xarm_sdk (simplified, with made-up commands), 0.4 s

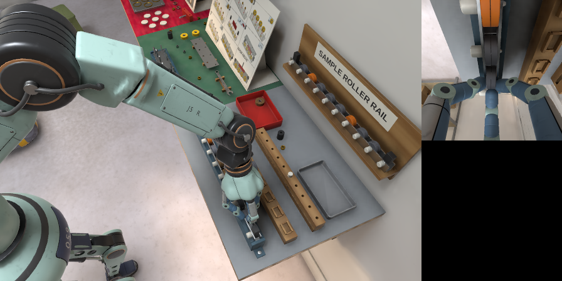R 520 -177 82, 1 -38 -92, 85 -49 21, 8, tips 0 -16 147, 10 8 146, -7 4 144. Base. Camera 363 -402 778, 19 55 -81, 92 -39 -5
arm.set_servo_cartesian([520.0, -176.8, 81.9, 167.2, 18.5, 56.1])
arm.set_gripper_position(50)
arm.move_thumb(0.0, -15.9, 146.6)
arm.move_index(10.3, 7.8, 145.5)
arm.move_middle(-6.5, 3.8, 144.1)
base.move(0.0, 0.0, 0.0)

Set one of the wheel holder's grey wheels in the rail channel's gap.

arm.set_servo_cartesian([520.4, -177.4, 80.9, 167.3, 18.6, 56.0])
arm.set_gripper_position(109)
arm.move_thumb(0.0, -19.6, 146.5)
arm.move_index(15.4, 10.3, 146.0)
arm.move_middle(-13.1, 7.7, 144.6)
base.move(0.1, 0.2, 0.0)
